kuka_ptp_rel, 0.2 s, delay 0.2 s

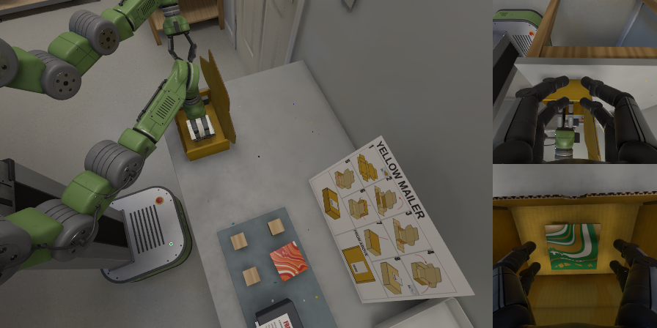R joints -42 18 56 21 39 -117 -8, 479 162 55, 1 0 -100, 2 100 0, 113, tips 18 -64 146, 18 64 147, -18 64 147, -18 -64 147. L joints 40 30 49 13 91 -151 -151, 513 415 113, -1 -57 -82, 100 -2 0, 16, tips 18 16 146, 18 -16 146, -18 -16 147, -18 16 147. Torso joints 699. Base. Camera 447 -361 885, 16 34 -93, 93 -36 3

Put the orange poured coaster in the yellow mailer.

R: PTP_REL {A1 2.47, A2 -7.25, A3 10.99, A4 1.32, A5 4.76, A6 -7.65, A7 -2.96}
R: GRIP(112.7)
L: PTP_REL {A1 -0.06, A2 -0.26, A3 0.45, A4 -0.07, A5 0.08, A6 -0.09, A7 0.17}
L: GRIP(15.7)
